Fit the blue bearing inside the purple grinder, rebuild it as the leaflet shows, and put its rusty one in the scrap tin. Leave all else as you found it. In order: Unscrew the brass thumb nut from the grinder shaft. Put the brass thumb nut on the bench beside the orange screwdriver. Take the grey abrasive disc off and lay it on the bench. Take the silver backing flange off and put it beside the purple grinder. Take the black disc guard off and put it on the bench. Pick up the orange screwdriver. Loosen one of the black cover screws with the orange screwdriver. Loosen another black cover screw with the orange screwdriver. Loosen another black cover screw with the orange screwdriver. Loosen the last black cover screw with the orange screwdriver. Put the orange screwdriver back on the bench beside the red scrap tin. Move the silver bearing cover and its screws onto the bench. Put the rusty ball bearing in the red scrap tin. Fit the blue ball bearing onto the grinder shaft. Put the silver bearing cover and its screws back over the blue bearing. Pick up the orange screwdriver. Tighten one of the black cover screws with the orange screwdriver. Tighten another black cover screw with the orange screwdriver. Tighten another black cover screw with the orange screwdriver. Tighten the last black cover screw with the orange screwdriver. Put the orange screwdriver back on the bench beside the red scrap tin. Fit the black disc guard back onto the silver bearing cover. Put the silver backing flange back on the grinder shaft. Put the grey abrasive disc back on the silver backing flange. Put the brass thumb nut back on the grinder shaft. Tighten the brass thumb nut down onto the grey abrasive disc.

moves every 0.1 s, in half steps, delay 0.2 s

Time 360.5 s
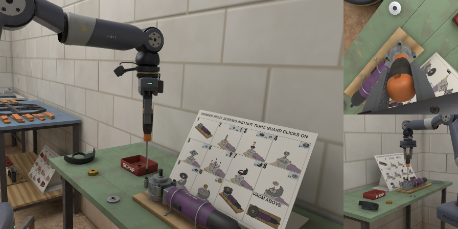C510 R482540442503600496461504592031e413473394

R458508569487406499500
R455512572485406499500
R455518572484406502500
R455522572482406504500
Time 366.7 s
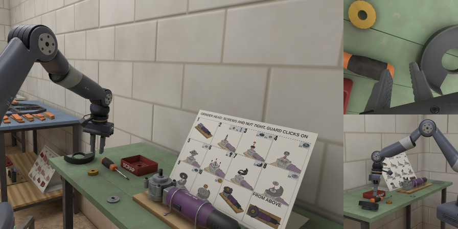C510 R426589504489599513407485534028e406488430

R473504500499546515500
R482502500500526508500
R491500498501510504500
hold
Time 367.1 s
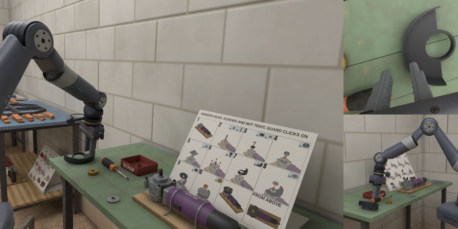C510 R419591505484597518432476570028e404487429

R502498498500500500500
hold
hold
R494514499503502497494
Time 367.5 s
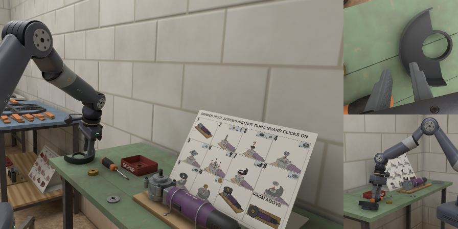C510 R419591505484597518434475571028e404487429

R488528503505502495500
R486534503
R491532504
R495528503
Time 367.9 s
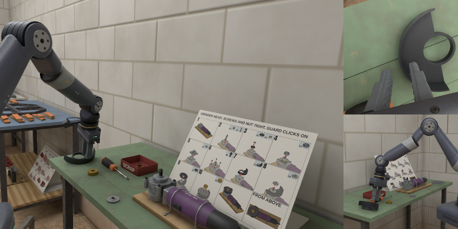C510 R417596506486597520435476571028e403488430

R497520503
R498512500
hold
hold
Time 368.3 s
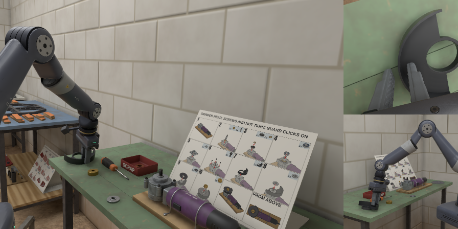C510 R416601507486597520435476571022e404491433

R500498498500500500478
hold
hold
hold
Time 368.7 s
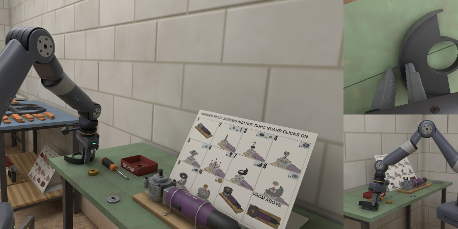C510 R416601507486597520435476572008e404491433

hold
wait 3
R503478495
R508456492
R524440478498500498500
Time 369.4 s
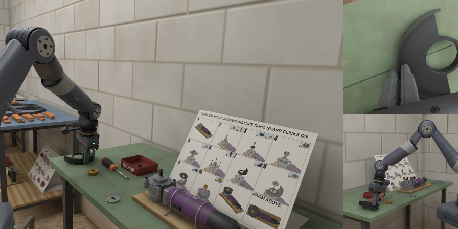C510 R416600506486597520435476572004e403490432

R541436462495500497500
R556442447495500497500
R568450436495500497500
R573460432495500497500
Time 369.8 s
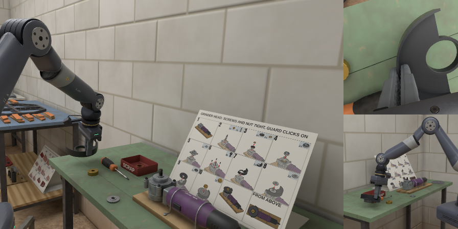C510 R423588501488598518434478572004e405484423

R577464432495500495500
R578468429495500495500
R576472428495500497500
R578474427495500497500
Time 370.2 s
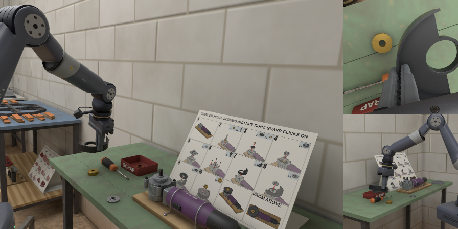C510 R439580486490598515433482572004e409479414

R578476429495500497500
R580478427495500497500
R580478427495500495500
R578480427495500495500
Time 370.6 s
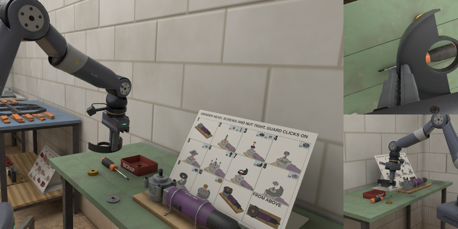C510 R456575471492599512433486573004e413477406

R580482427495502497500
R580484427495502497500
R578486427495500497500
R578486427495500497500
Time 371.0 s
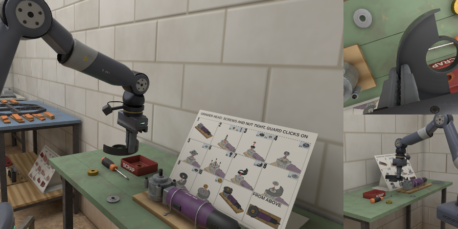C510 R473571455494599508433490574004e419477401

R580488427495500495500
R578490427495500495500
R576492428495500495500
R571496433495500495500
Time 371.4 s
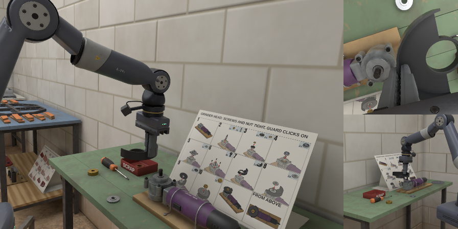C510 R491568440497600505433494574004e426479397

R561502441495500497500
R539516463495500497500
R520528479
R506532492
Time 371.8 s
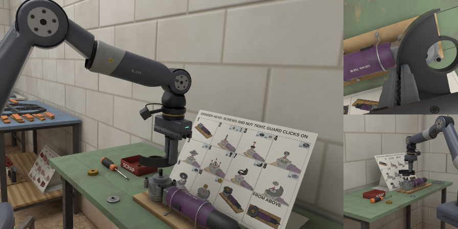C510 R506569426499600501433499574004e433483394

R500528498
R498518498
hold
hold
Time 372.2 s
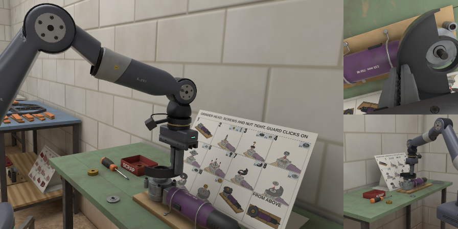C510 R507575425500600500433500574004e435485395

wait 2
R498498500
hold
R498498500
hold
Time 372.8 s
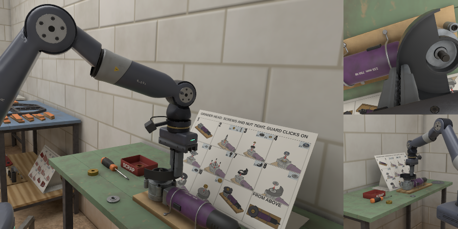C510 R507575425500600500433500574004e435485395

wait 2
R498500498500502500500
R496502499502504500500
R494504499503506497500
R496506499
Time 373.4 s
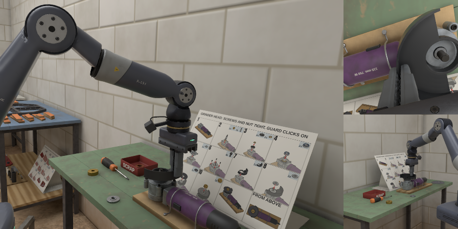C510 R507576425501600501434500575004e435485395

R498510498500500500500
R500510498
R500510498
R498508498
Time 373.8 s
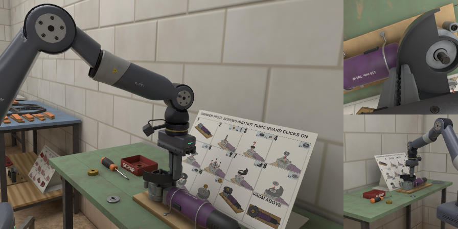C510 R506578425501600501435500576004e435485395

R498506498
hold
hold
hold
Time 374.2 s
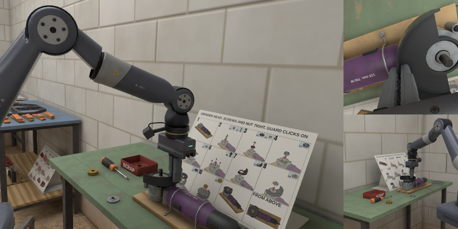C510 R506580425501600501435499576004e436485395

R498500500500500498516
hold
hold
R500498498
hold
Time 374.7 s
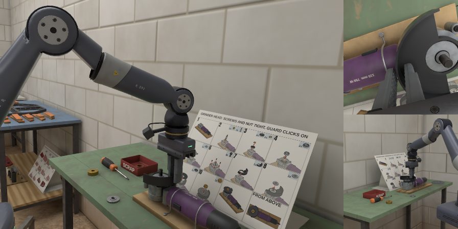C510 R506580425501600501435500576020e436485395

hold
R498488498500500500503
R498472498
R488466511498500502513
R470474531
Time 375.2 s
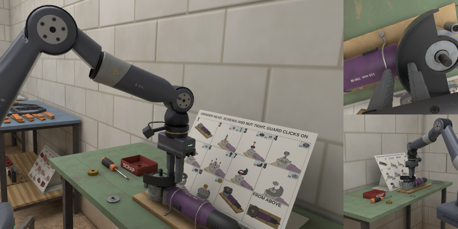C510 R506577425501600501435500576023e435484395

R457486547500500500515
R455496547
R465508537500500500504
R479520523
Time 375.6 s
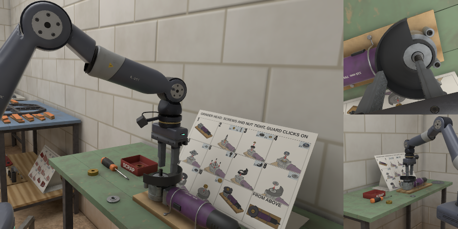C510 R499574434501600500435500576047e430482398

R490528510
R496530501
R498524498
R498516498
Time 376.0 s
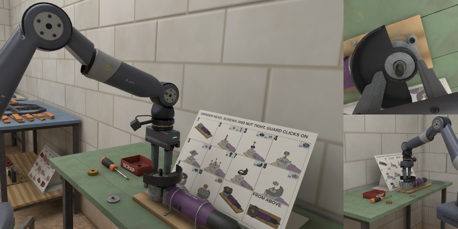C510 R496580437500600500435500576049e431483400

R500510498
R500510498
R500514498
R500518498
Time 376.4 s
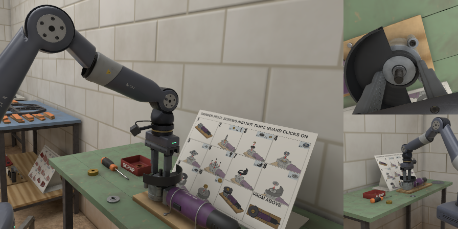C510 R496582437500600500435500576049e431484400

R500520498
hold
hold
R500498498
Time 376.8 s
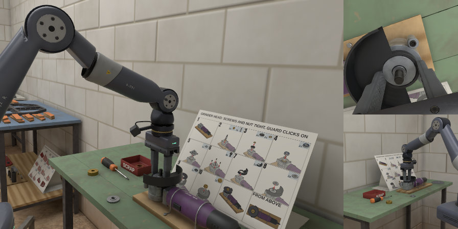C510 R496582437500600501435500576048e432484401

R500476498
R497448497
R487436497500500500505
R458450497500498500500
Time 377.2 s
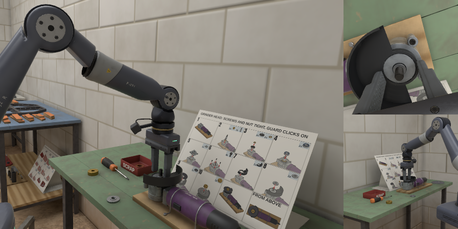C510 R495575437500600500435500576049e430482399

R425476496500498500505
R408508494500498500500
R409532496
R415550496500498500500
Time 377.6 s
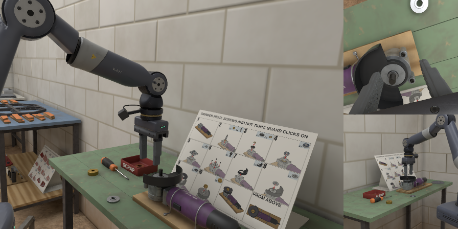C510 R482572437500600500434500575056e419476396

R421562495
R436566496
R450564497500498502500
R469554497
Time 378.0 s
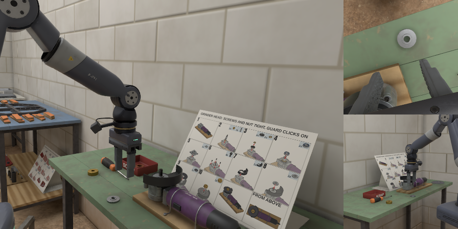C510 R465585436501600500433501574056e413473396

R483538498
R491520498
hold
hold
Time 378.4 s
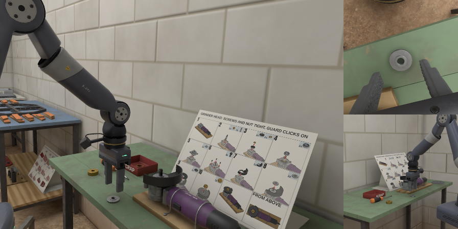C510 R460594436500600500433500574056e415475399

hold
hold
hold
R502500498
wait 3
R498514498
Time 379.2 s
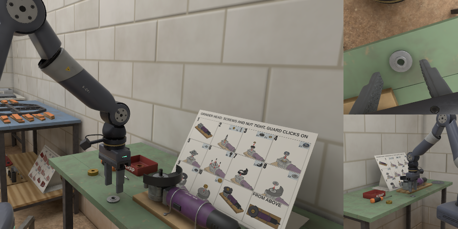C510 R461594436500600500433500574056e415475399

R498530498502500500497
R498536498
R500532498
R500524498
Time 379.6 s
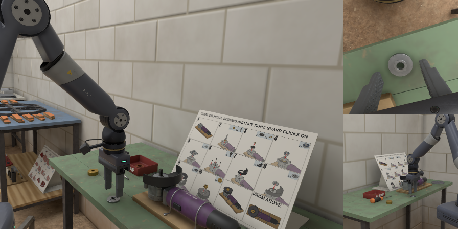C510 R460600436500600500433500574053e418477401

R500518498
R500510498
hold
hold
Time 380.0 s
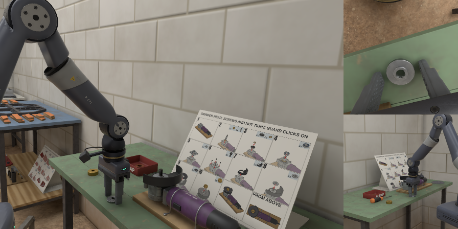C510 R460603436500600500433500574053e420479403

R500498498500500500460
R500498498500500500460
R500498498500500500460
R498498498500500500460
R500500498500500498490
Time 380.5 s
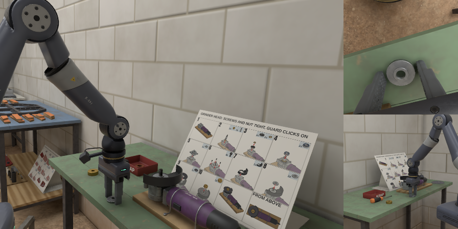C510 R460603436500600500433500574040e420478403

R500500498500500498490
R500500498500500500490
hold
hold
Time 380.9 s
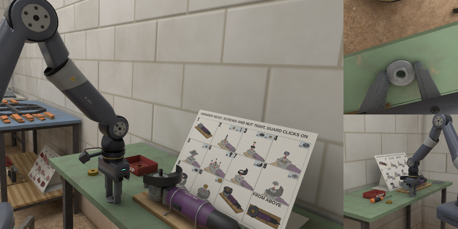C510 R460603436500600500433500574039e420478403

hold
hold
R500478500
R502452500
R512428499
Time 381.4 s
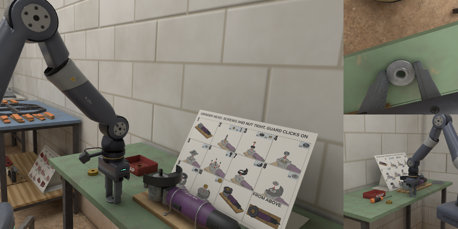C510 R460600436500600500433500574039e419478402

R524414499
R543410499
R564416500
R582432500
